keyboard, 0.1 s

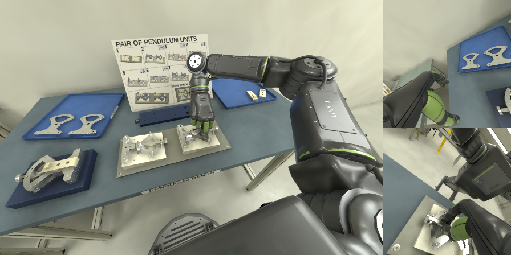R 46 357 320, -5 100 -5, 19 -4 -98, 3, tips 15 37 125, 24 55 127, 7 57 125, -10 42 56, -22 41 51. L -584 228 139, 0 100 1, 57 0 -82, 80, tips 15 1 124, 24 -95 125, 7 -94 125, -10 -40 66, -22 -39 60. Base. Camera 408, 0 74 68, 100 0 0

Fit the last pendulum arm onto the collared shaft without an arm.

R> x3
